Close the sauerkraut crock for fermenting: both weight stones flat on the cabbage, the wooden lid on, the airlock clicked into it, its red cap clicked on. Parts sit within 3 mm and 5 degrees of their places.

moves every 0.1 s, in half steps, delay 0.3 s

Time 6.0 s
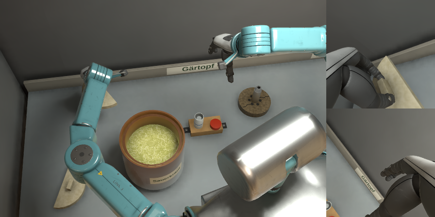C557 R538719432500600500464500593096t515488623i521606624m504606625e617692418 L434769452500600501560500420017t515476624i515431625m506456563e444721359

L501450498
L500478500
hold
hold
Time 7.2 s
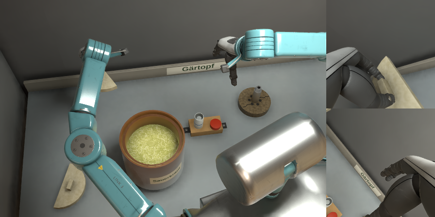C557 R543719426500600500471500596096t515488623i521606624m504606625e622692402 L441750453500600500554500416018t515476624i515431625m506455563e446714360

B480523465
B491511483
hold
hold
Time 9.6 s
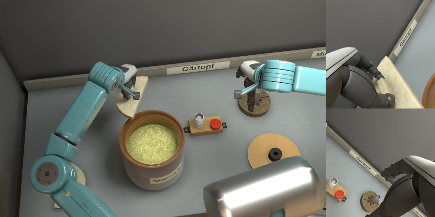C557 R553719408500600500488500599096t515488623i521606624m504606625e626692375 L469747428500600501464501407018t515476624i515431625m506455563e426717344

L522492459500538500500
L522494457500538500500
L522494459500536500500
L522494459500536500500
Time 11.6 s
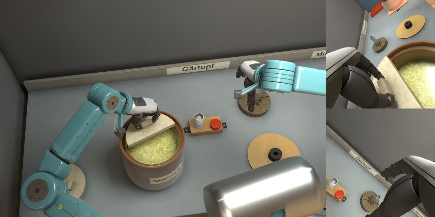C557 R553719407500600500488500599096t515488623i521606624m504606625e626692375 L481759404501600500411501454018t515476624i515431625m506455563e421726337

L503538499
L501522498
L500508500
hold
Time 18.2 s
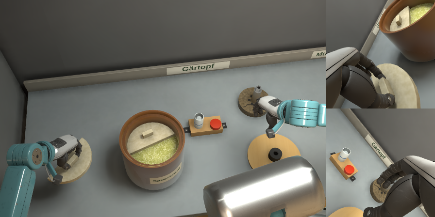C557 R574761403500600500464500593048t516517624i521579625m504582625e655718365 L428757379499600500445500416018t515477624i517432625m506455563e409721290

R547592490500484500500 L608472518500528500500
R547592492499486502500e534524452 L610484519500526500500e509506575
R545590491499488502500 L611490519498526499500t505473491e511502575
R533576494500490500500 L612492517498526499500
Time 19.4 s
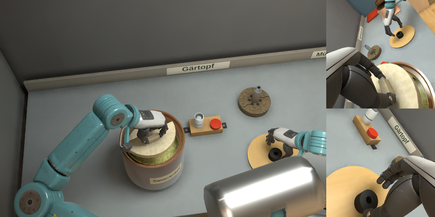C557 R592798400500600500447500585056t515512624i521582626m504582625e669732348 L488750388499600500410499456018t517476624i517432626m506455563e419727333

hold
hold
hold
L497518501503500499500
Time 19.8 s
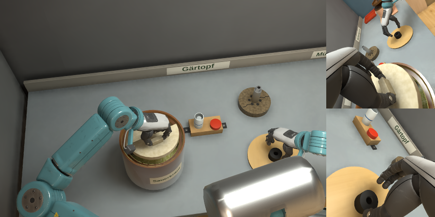C557 R592798400500600500447500585056t515512624i521582626m504582625e669732348 L489752389500600500410500457018t517476624i517432626m506455563e419727334

L497540503504500499500
L497556501e491516482
L500560500e492516485
L501558498e495518488
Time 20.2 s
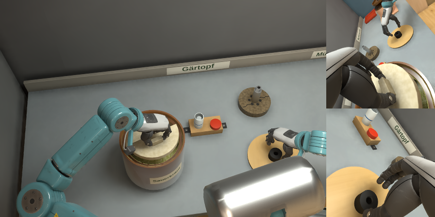C557 R592798400500600500447500585056t515512624i521582626m504582625e669732348 L489756389500600501410501457018t517477624i517432626m506455563e418729332

L500552500e497520491
L500538500e498514493
L500524500e497508495
hold
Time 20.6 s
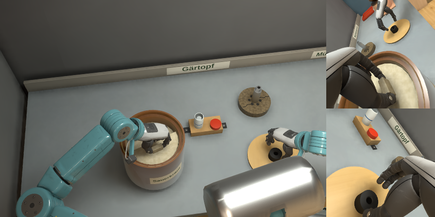C557 R592798400500600500447500585056t515512624i521582626m504582625e669732348 L489768389500600502410501457018t517477624i517432626m506455563e417733330

hold
hold
R500520500t500502500i500499500 L500504500t500486497i500513497
R500540500501498498500t500507500i500496500m500498500 L500506500t499500500i500501500
R500548500t500505500i500495500m500495500 L500504500t500501500i500499500
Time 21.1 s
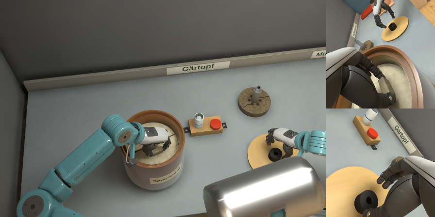C557 R592798400500600500447500585056t515512624i521582626m504582625e669732348 L489771389500600502410501457018t517476624i517432626m506455563e417734329

R500544500t500504500i500495500 Lt501501500i501499500
R498528499t500504500i500495500m500495500 L500500500t501501500i501498500
R500512500i500495500m500495500 L500494500t500502500i500498500
Rt500504500i500494500m500495500 L500480500t499507500i499493500m500501504
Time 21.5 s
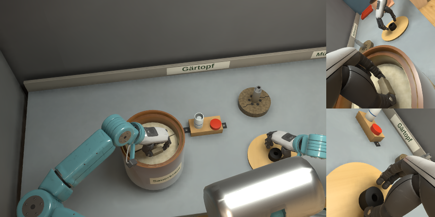C557 R592806400501600500447500585047t515517624i521578626m504579625e667735350 L489772389500600502410501457021t517479624i517430626m506455563e417734329

Rt500499500i500494500m500495500 L500468500t498505500i498494500m500501506
Rt500501500i500498500m500499500 L500448500m500500506
Rt500512498i500493498m500498499 L500434500t499500500m500500506
Rt501523495i500488497m500495499 L501440498m500500505
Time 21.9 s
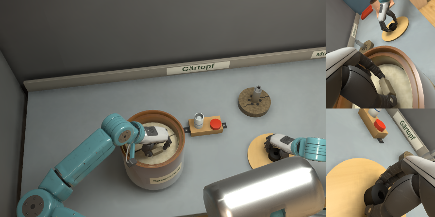C557 R592808400501600500447500585040t515519625i521573626m504574625e667736350 L489769389500600502410501457027t517483624i517425626m506456565e417733330

Rt502528493i499484496m500493498 L501456498m500500504
Rt502526493m500492498 L500476500
R500500500t502527493i499482495m500490497
hold
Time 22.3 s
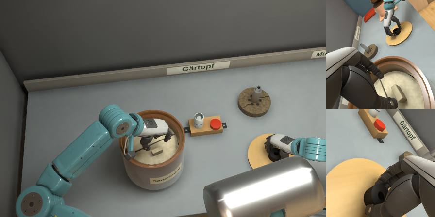C557 R592808400501600500447500585036t515521624i522571625m504573625e667736350 L489757389500600502410501457029t516484624i516423626m506456573e418729332

hold
hold
R498476499 L484490505500492500500
R494448500 L467482512500482500500
R473424500502496501500 L446482518500472500500
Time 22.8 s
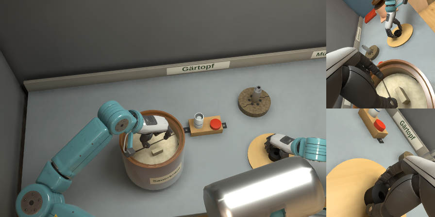C557 R592808400501600500447500585036t515521624i521571625m504572625e667736350 L489755389500600502410501457030t516484624i516423626m506456574e418729332

R450414499500494500500e486472529 L432490520500464500500
R435412498500492500500e473472544 L427496525499462497500
R429414498500490500500e464470552 L427496525501460498500
R425418497500490500500e454472557 L427496525500460500500
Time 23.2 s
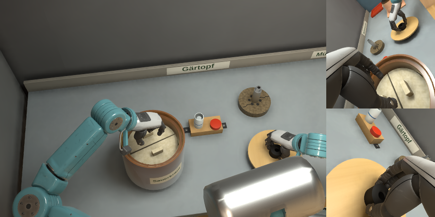C557 R588797400500600500445500584036t515521624i521571625m504572625e666732352 L481752392500600502417501444030t516484624i516423626m506456574e415727327

R425420497500492500500e450468557 L425494524499460502500
R425420499500492500500e444464555 L425496524500462500500
R425420499500490500500e443458551 L427496523500462500500
R423420496500490500500 L427496525500460500500
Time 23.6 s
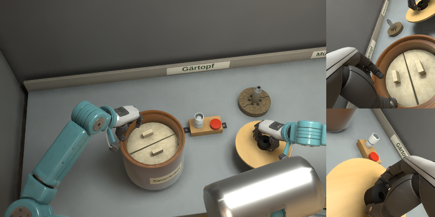C557 R573779399500600500440500580036t515521624i521571625m504572625e658726363 L465751397500600501437501423030t516484624i516423626m506456574e413726321

R422424496500490500500 L427496525500460500500
R415432498499490502500 L427494525500460500500
R408440498499490502500 L427494525499462502500
R404450496502490501500 L427494525499462502500
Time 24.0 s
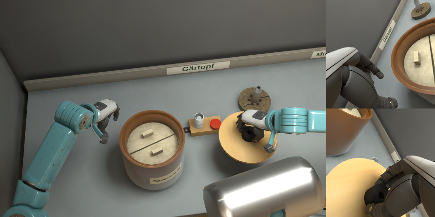C557 R557763399501600500435500576036t515521624i521571625m504572625e644717374 L450751402501600501461501408030t516484624i516423626m506456574e412725317

R400460497502490501500e409468529 L429496523500462500500
R396472496500490500500e400474524 L441496519500468500500
R392482495500492500500e401482519 L455498515500476500500
R392490495501492503500e397492513 L476500509499486502500
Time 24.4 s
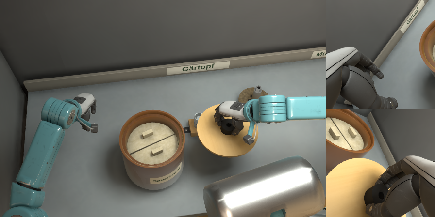C557 R538751398501600500429500571036t515521624i521571625m504572625e626710381 L434749407500600500488500401030t516484624i516423626m506456574e412725318

R392494496501490503500e401496506
R392494496500490500500e398496498
R392496496500492500500e396500491 L501498498
R392502495501492503500e402502485
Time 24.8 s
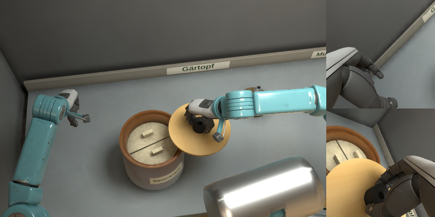C557 R515748397500600500425500566036t515521624i521571625m504572625e604708384 L426749410500600500504500400030t516484624i516423626m506456574e412725319

R400510497501492503500
R429522498502494501500
R460530500502496501500
R484524503
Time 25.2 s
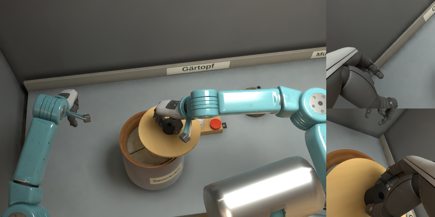C557 R493748396501600500421501561036t515521624i521571625m504572625e583708381 L426749409500600500503500400030t516484624i516423626m506456574e412724319

R493512502t504527492
L500500500
R500500500
hold
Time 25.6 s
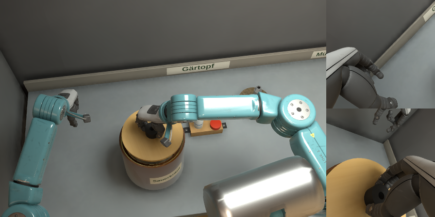C557 R485753396501600500419500559036t515521624i521571625m504572625e577711380 L426749410500600500503500400030t516484624i516423626m506456574e412724319

hold
hold
R501510498
R501524498501500498500
R501528498
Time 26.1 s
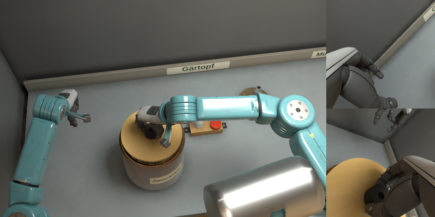C557 R485753396500600500419500559035t516521624i521571625m504572625e577711380 L426749410500600500503500400030t516484624i516423626m506456574e412724319

R501524498
R500520500
R500516500t502526492
R500508500
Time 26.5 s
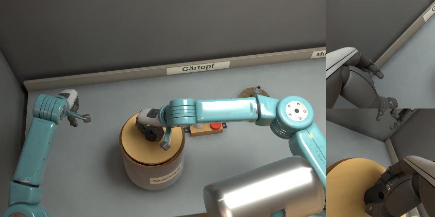C557 R485758396501600501419501559035t516521624i521571625m504572625e577714381 L426749410500600500503500400030t516484624i516423626m506456574e412724319

R500502500
hold
hold
R500504500t501514497i499491498m501495499
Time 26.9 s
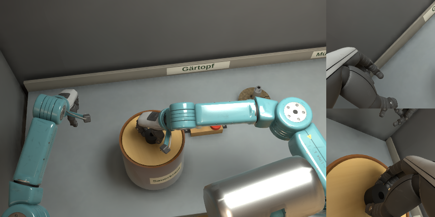C557 R485761396501600501419500559035t516521624i521571625m504572625e577715381 L426749410500600500503500400030t516484624i516423626m506456574e412724319

Rt500500501i500499500m500499500
Rt500499500i500501500m500501500
R502502501t500499500i500502500m500502500
R502498501t500499499i500502500m500503500
R500490500t500498500i500503500m500503500
R500470500t500493500i500508500m500508500
R502448501m500506500
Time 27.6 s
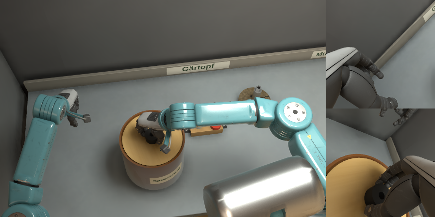C557 R485761396501600501419501559041t516518624i521574626m504575625e577715381 L426749410500600500503500400030t516484624i516423626m506456574e412724319

R511420510500502500500t499496500e506452494
R524408523500504500500t499503500i500497500m500497500e518432491
R547420543500508500500t500508500i500495500m500497500e541440497
R568450558500512500500t500503500i500498500e556466508 Le499496496
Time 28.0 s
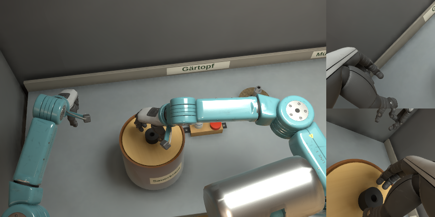C557 R486751397501600501420501559054t516512624i521581626m504581625e578710380 L426749410500600500503500400030t516484624i516423626m506456574e412725319

R580488570500514500500t500505499i500497499m500498499
R583514573500514500500t500499500i500500499m500499500
R582536571500516500500i500501500
R577550567500516500500i500501500
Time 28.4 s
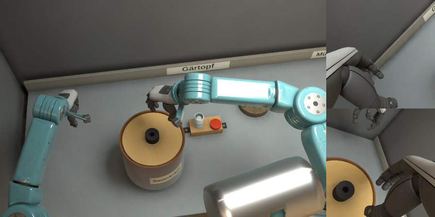C557 R498739408501600501424500565045t515518624i521577625m504578625e588702381 L426749410500600500503500400030t516484624i516423626m506456574e412724319

R569568560500516500500
R561580553500518500500e543536510
R547594543500518500500e534540507
R537600535500516500500e523546506
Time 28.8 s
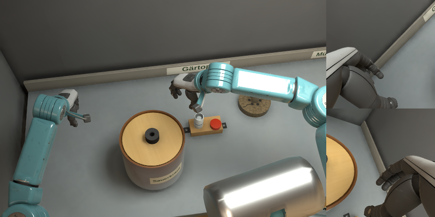C557 R514749422500600501432500574046t515517624i521577625m504578625e601708384 L426749410500600500503500400030t516484624i516423626m506456574e412724319

R529608526500514500500e515552505
R525606521500514500500e510554503
R517590514500510500500e506546502
R510568509500506500500e502534501
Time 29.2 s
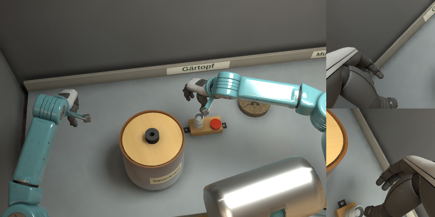C557 R523770430500600500442500581046t515517624i521577625m504578625e606718386 L426749409500600500503500400030t516484624i516423626m506456574e412724319

R505538504
R501512503
hold
hold
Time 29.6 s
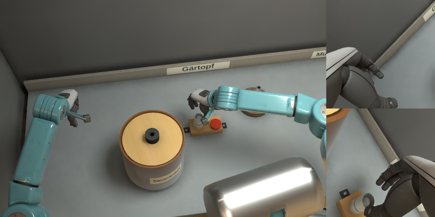C557 R526785432500600500446500584046t515517624i521577625m504578625e607726386 L426749410500600500503500400030t516484624i516423626m506456574e412724319

hold
R500514500t500502500m500499500
R500530500t500507499i500497500m500498499
R499544497499502502500t500502500i500500501m500499500
R499546497t500507499i500496500m500497500
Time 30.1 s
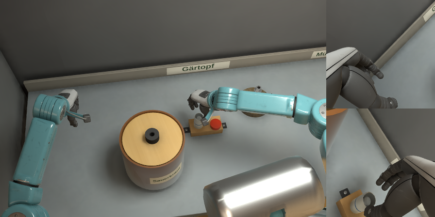C557 R526785432500600500446500584046t515517624i521577625m504578625e607726386 L426749410500600500503500400030t516484624i516423626m506456574e412724319

R498542499t500501500i500498500m500498500
R500534500t500503500i500495500m500495500
R500522500t500502500i500496500m500495500
R500510500t500503500i500495500m500495500
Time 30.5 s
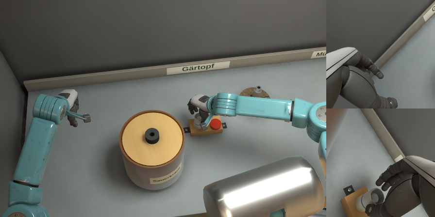C557 R526794432500600500447500585037t515523624i521574625m504575625e606732386 L426749410500600500503500400030t516484624i516423626m506456574e412724319

Ri500495500m500495500
Rt500503500i500495500m501500500
Rt500502500i500499500m500499500
Rt501514497i500492498m500496499
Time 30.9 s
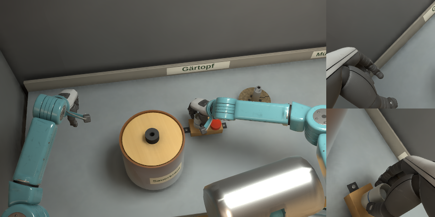C557 R526798432500600500446500584030t516525624i521569625m504570625e606733386 L426749410500600500503500400030t516484624i516423626m506456574e412724319

Rt502524492i499486495m500491497
Rt502520494i499487496m500493497
Rt501520494i499486496m500491497
R500486500
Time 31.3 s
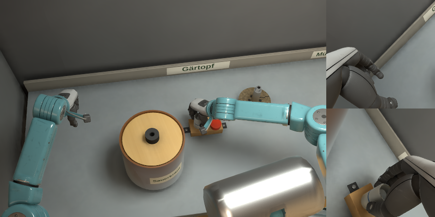C557 R526798432500600500446500584027t516526624i521567625m504569625e606733386 L426749410500600500503500400030t516484624i516423626m506456574e412724319

R500462500
R498432499500498500500e506458502
R495408496500496500500e506444502
R490396491500494500500e504440501
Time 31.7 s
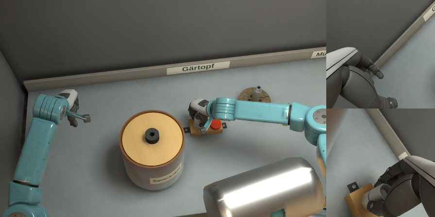C557 R526796432500600500447500585026t516527624i521566625m503568625e606732386 L426749410500600500503500400030t516484624i516423626m506456574e412724319

R485394487500490500500e500444500
R483392486500488500500e497446497
R482390484500488500500e496448494
R478392482500486500500e490448492
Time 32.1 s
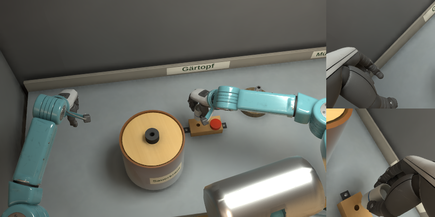C557 R524777430499600500444500583026t516527624i521566625m503568625e607720386 L426749409500600500503500400030t516484624i516423626m506456574e412724319

R473398479500486500500
R466404470500486500500
R454412460500486500500
R441428449500484500500
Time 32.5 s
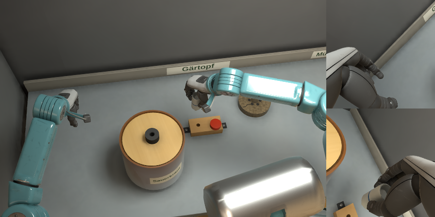C557 R520755427499600500436499577026t516527624i521566625m503568625e605709385 L426749410500600500503500400030t516484624i516423626m506456574e412724319

R429448439500484500500
R423468433500486500500e440472485
R420482430500488500500
R420494430500488500500
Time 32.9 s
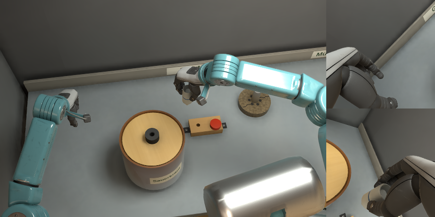C557 R510738418499600500428499569026t516527624i521566625m503568625e595702382 L426749410500600500503500400030t516484624i516423626m506456574e412724319

R418506429500486500500e438486476
R432520442500490500500e449484477
R459532464500494500500e468496488
R482532484t501522493
